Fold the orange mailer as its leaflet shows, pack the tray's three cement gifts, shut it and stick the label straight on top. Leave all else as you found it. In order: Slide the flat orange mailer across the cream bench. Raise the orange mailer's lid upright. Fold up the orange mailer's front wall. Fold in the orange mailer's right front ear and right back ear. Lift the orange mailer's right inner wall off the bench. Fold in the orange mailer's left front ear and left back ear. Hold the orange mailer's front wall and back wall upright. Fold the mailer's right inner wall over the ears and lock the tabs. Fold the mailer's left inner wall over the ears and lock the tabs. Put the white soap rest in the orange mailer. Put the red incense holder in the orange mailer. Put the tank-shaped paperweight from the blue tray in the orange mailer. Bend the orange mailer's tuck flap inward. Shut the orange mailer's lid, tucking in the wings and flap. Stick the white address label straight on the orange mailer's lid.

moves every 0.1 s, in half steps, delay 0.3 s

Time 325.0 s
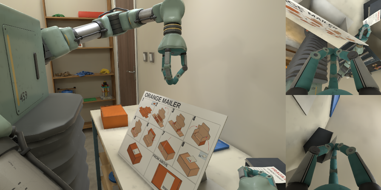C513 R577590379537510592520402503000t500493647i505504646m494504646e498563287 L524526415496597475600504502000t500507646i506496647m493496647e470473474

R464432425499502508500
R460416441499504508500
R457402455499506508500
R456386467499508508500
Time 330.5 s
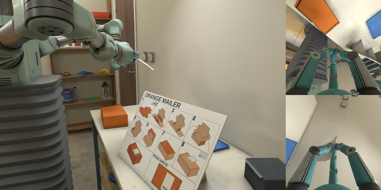C513 R488509485541519590537407502000t500493647i505504646m494504646e450478366 L459525541498597474599504510000t500507646i506496647m493496647e401473594

B493526503
B495520502
B497513501
B498506500
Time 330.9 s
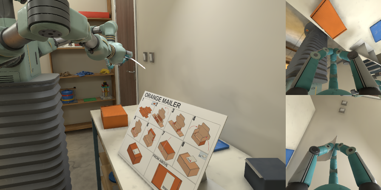C513 R480509502540519590537407503000t500493647i505504646m494504646e442478382 L449526557499597474599504511000t500507646i506496647m493496647e391473610

hold
hold
hold
hold
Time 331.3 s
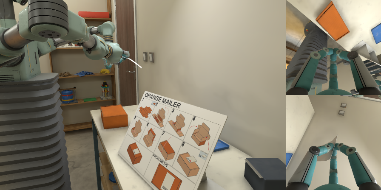C513 R476509508539519590537407503000t500493647i505504646m494504646e439479388 L446526563499597474599504511000t500507646i506496647m493496647e388473616

hold
hold
hold
hold
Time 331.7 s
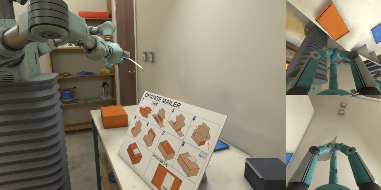C513 R477509507539518590537407503000t500493647i505504646m494504646e439478388 L446525562499597475599504511000t500507646i506496647m493496647e388473616

R498498498
hold
hold
hold
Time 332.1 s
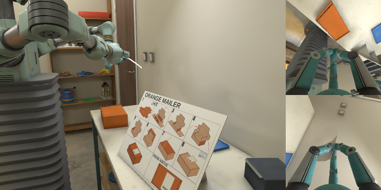C513 R476509508539518590537407503000t500493647i505504646m494504646e439478388 L446525562499597474599504511000t500507646i506496647m493496647e388473616

R486514512500498502500 L503516509
R474534522500496502500 L507536517
R459560540499494504500 L515564529
R449578550499492506500 L522582538
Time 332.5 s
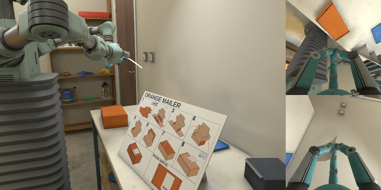C513 R477509507539518590537407503000t500493647i505504646m494504646e439478388 L446525562499597474599504511000t500507646i506496647m493496647e388473616

R443590559499490506500e545564558 L525596543
R441594561499490506500 L527598545
R437594560499490506500 L527600545
R437594558499490506500 L525598545
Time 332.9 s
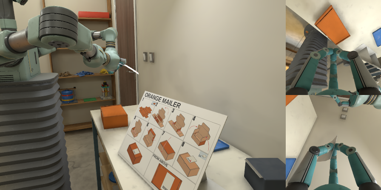C513 R470520514536520591539408505000t500493647i505504646m494504646e443484392 L449536567498597474599505511000t500507646i506496647m493496647e388478617

R437592558499490506500e531578570 L525598543
R439594559499492508500 L526596541
R439594559499492508500 L522584536
R439596559499492508500 L517568529
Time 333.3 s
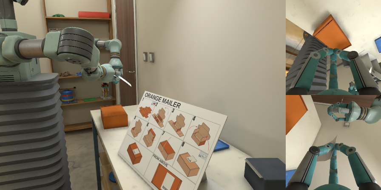C513 R460536524530522593542410508000t500493647i505504646m494504646e450497403 L454553575498597474599505511000t500507646i506496647m493496647e390488618

R439594559499490506500e507588570 L509540518
R440590557499490506500e501584569
R447578548499492504500e498568560
R457562537499494504500e494558548 L498498498
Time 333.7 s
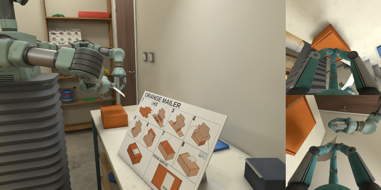C513 R451553535524524594546412510000t500493647i505504646m494504646e454511415 L458568581498597474599505511000t500507646i506496647m493496647e392496617

R474538522
R486518510
L498496498
hold
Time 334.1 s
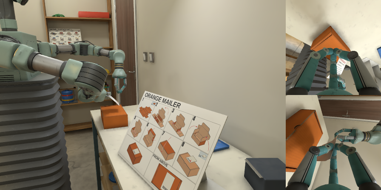C513 R442566543519524595548413513000t500493647i505504646m494504646e454523425 L459569582499597474599504511000t500507646i506496647m493496647e393497617

hold
hold
R498510498497498506500
R500524498496496513500
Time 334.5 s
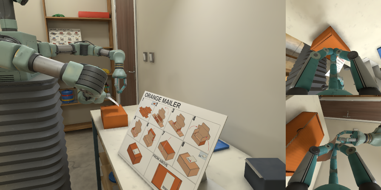C513 R442567544519525595548413513000t500493647i505504646m494504646e453526427 L459569582499597474599504511000t500507646i506496647m493496647e393497617

R504542499494496523500
R506554499491494529500 L499498494
R506554499491496531500 L502506478
R506548499491496529500e497510504 L507516457
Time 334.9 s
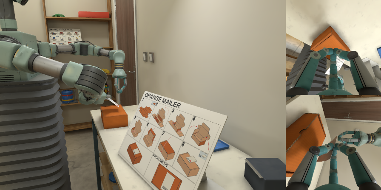C513 R442570544516527595551416515000t500493647i505504646m494504646e453526427 L459569582499597474599504511000t500507646i506496647m493496647e393497617

R506540499491498529500 L512530429
R506534499491498529500 L515540409
R506528499494500525500 L517546399
R504520499495500519500e494516501 L516546401
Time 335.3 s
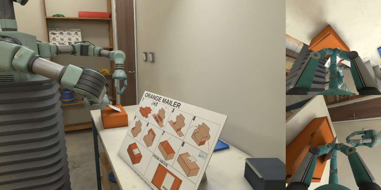C513 R443579544508534594565427521000t500493647i505504646m494504646e452529426 L460571578499597474599504511000t500507646i506496647m493496647e394498616

L513548411
R500502500 L506548426
R498500500500500502500 L501546443
L499544459
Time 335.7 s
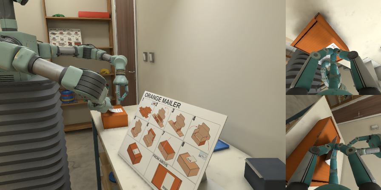C513 R444584544503538592574437524000t500493647i504504646m494504646e451531427 L463579562498597474599505511000t500507646i506496647m493496647e401503609

L498536475
L496530487
L497522495
L498516498
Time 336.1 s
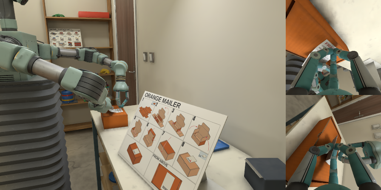C513 R444585544502539592575439524000t500493647i505504646m494504646e451532427 L464587552498597474599504511000t500507646i506496647m493496647e406509603

hold
Lt500497499
L496514497t500488493i485509490m517510489
Lt500479486i474516478m528516477
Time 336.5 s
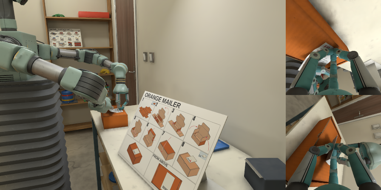C513 R444585544503539592575438524000t500493647i505504646m494504646e451532427 L464589552499597474599504511000t500507646i505495646m492496647e407511602

Lt500475481i469519470m533519469
Lt500478484i473517474m530517473
Lt500484489i479513483m523513481
Lt500491494i487509491m515509489
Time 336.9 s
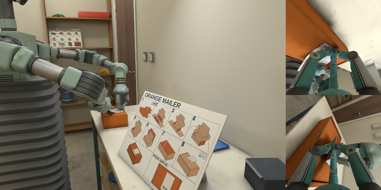C513 R444585544502539592575438524000t500493647i505504646m494504646e451532427 L464590552499597474599504511000t500505645i503495645m493497646e407511602

Lt500498498i495504497m507505495
R500498500 Lt500507502i505497503m500501501
Li504497503
Lt500506502i504497503
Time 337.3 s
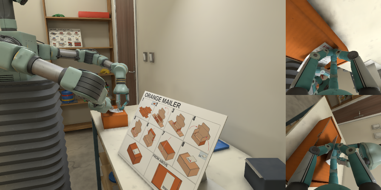C513 R444585544502539592575438524000t500493647i505504646m494504646e451532427 L464590552500597474599503511000t500505644i503495644m492497646e407511602

Lt500506502
hold
Lt500506502
Lt500505499i501498499m506503495
Lt500494494i489505490m519510485
Lt500484487i479510478m529516472
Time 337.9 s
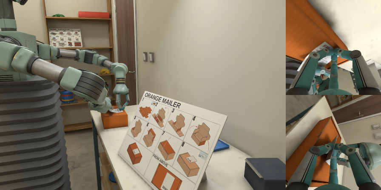C513 R444585544502539592575438524000t500493647i505504646m494504646e451532427 L464590551499597474599504511000t500510644i504496644m491498647e407511602

Lt500482487i477511477m530516472
Lt500489493i484507486m523512481
Lt500496498i492504495m516508489
Lt500503501i499500500m509503495
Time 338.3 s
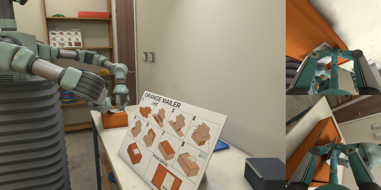C513 R444585544502539592575439524000t500493647i505504646m494504646e451532427 L464590551499597474599504511000t500508640i502497640m493501643e407512602

Lt500508504i507496505m500498501
Lt500508503i507496504m499498501
Lt500507503
Lt500498499i495503497m510504494
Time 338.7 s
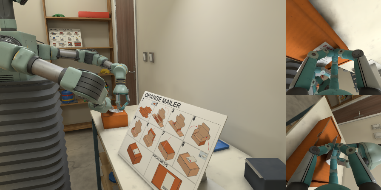C513 R444585544502539592575438524000t500493647i505504646m494504646e451532427 L464590551499597474599504511000t500511641i503496641m493501644e407512602

Lt500488493i484510486m522511482
Lt500482488i477514478m528514474
Lt500485490i480511481m525512477
Lt500492495i488507491m519508486
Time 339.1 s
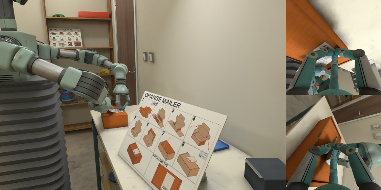C513 R444585544502539592575438524000t500493647i505504646m494504646e451532427 L464590551499597474599504511001t500512641i504495641m494501643e407512602

Lt500499499i496503497m512503493
Lt500505502i503500502m504499499
Lt500509504i509496506m498495503
Lt500507504i507497505
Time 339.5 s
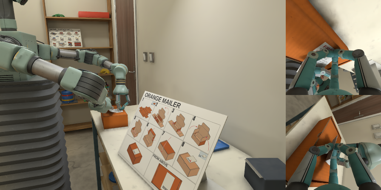C513 R444585544502539592575438524000t500493647i505504646m494504646e451532427 L464591551499597474599504511000t500510639i502496639m494502642e407512602

L496504501t500503502i502500501m502498500
Rt500507496i492495495m508495495 Lt500491496i489507491m515506489
Rt500501500i499500500m501500500 Lt500481490i479513481m525513477
Rt500498500i501501500m499501500 Lt500480489i478513479m525512476
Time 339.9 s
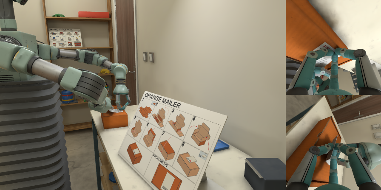C513 R444585544502539592575438524000t500493647i505504646m494504646e451532427 L464590551499597474599504511003t500514641i505495642m492500644e407512602

Rt500497500i502501500m498501500 Lt500486492i482510484m521510481
Rt500496499i503501499m497502499 Lt500493496i489507492m515506489
Rt500492500i507504500m494504500 Lt500499500i496503498m509502495
Rt500491499i508504500m494503500 Lt500505503i504499503m502498501
